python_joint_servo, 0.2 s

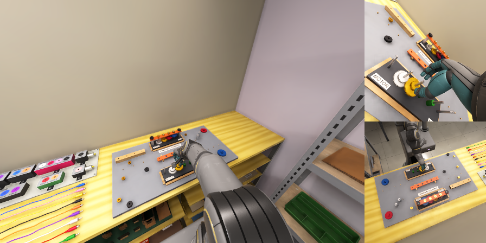R joints 31 -13 17 136 33 24 -41, 413 -40 86, 0 0 -100, 100 2 0, 32, tips 13 17 105, 20 61 106, 6 62 106. Torso joints 508. Base. Camera 20 121 625, 76 -35 -55, -42 -91 0
arm.servo_j([0.535, -0.232, 0.291, 2.376, 0.572, 0.413, -0.714])
arm.gripper.move(0.032)
arm.move_thumb(0.013, 0.017, 0.105)
arm.move_index(0.020, 0.061, 0.106)
arm.move_middle(0.006, 0.062, 0.106)
torso.move(0.508)
base.move(0.000, 0.000, 0.000)

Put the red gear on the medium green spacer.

arm.servo_j([0.621, -0.301, 0.353, 2.317, 0.540, 0.536, -0.661])
arm.move_thumb(0.013, 0.016, 0.105)
arm.move_index(0.020, 0.061, 0.105)
arm.move_middle(0.005, 0.062, 0.106)
base.move(0.000, 0.000, -0.001)
